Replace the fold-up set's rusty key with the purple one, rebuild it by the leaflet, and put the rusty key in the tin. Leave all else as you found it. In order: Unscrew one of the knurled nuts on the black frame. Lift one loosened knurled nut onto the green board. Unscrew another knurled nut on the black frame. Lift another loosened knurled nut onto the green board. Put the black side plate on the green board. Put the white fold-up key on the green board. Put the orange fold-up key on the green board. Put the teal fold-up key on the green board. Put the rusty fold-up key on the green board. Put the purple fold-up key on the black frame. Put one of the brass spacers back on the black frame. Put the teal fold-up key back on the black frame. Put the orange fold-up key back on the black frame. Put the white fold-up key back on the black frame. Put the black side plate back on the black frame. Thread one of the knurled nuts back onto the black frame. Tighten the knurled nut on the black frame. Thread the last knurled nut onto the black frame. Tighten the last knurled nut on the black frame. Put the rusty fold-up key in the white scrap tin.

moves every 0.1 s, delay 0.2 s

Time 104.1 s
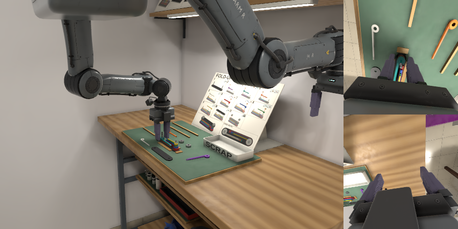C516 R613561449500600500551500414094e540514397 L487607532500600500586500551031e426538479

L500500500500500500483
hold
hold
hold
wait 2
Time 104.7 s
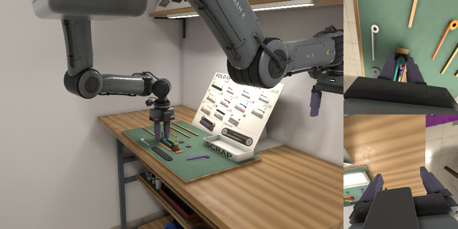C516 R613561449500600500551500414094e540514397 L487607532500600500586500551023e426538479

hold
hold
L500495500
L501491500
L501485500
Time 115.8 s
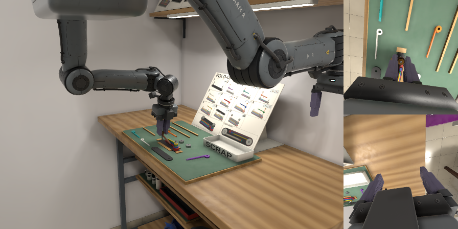C516 R613561449500600500551500414094e540514397 L487601532491598517586500551018e419536485

L500499500490500494500
L500498500492500496500
L500495499496500498500
L500493500
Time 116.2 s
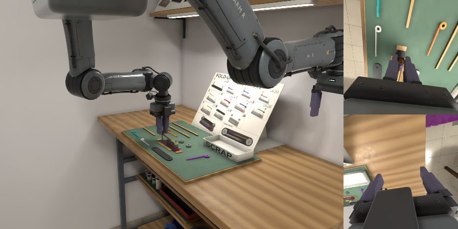C516 R613561449500600500551500414094e540514397 L487601532500600501586500551018e431538474

L499493500
L500493500
L500495500
hold
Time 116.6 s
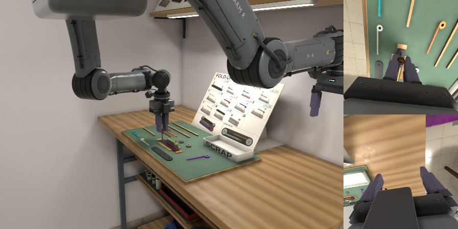C516 R613561449500600500551500414094e540514397 L487598532500600500586500551018e436538470

hold
hold
L501499498
L504499489
L507500478
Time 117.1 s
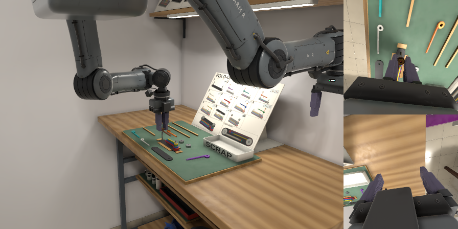C516 R613561449500600500551500414094e540514397 L487597532500600500586500551018e436538469

L509500467
L511500460
L513500456
L514500454
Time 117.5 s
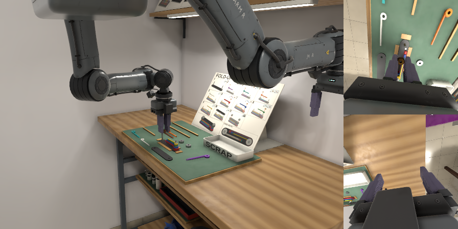C516 R613561449500600500551500414094e540514397 L491597521500600501586500551018e432538463

L514501453
L514501453
L514502453
L514504454
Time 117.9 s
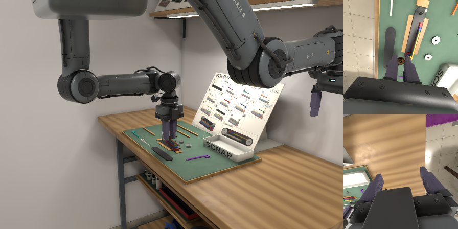C516 R613561449500600500551500414094e540514397 L497597498500600501586500551018e425538459

L512511461
L509519470
L505524484
L501526496
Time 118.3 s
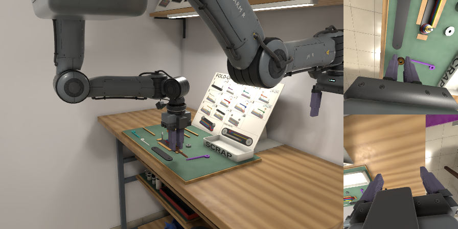C516 R613561449500600500551500414094e540514397 L502601481500600501586500551018e421538467

L500519501
L500510502
hold
L500501501
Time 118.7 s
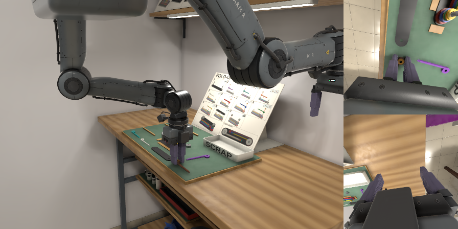C516 R613561449500600500551500414094e540514397 L503610479500600501586500551018e420537478

hold
hold
L500500501500500500512
hold
L500500500
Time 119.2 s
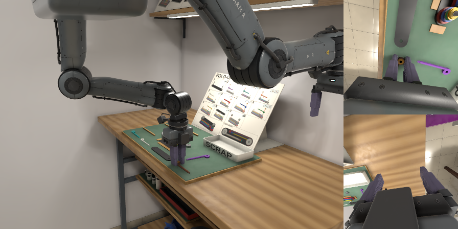C516 R613561449500600500551500414094e540514397 L503610479500600500586500551018e420537478

hold
hold
hold
hold
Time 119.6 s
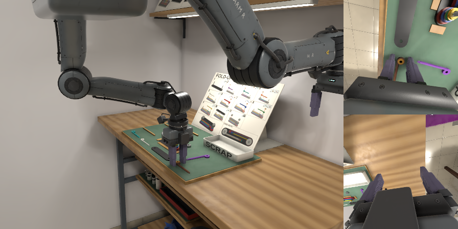C516 R613561449500600500551500414094e540514397 L503610479500600500586500551030e420537478

hold
L502488500500503500500
L505477502500508500500
L514481507500525500500
L524491512500543500500
L529496516500550500500e537500509
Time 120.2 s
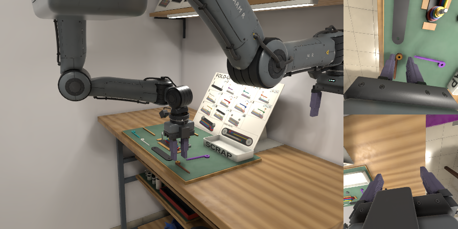C516 R613561449500600500551500414094e540514397 L505604480500600500594500534030e424538471

L529498515500551501500e532498511
L528500514500552501500e529496516
L529501515500552500500e528494522
L528501515500551499500e528492526
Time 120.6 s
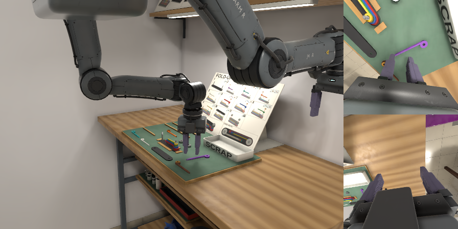C516 R613561449500600500551500414094e540514397 L520603488500600500586500449030e440537477

L525501514500547499500e527490529
L517501509500531500500e519491521
L508500505500515500500
hold
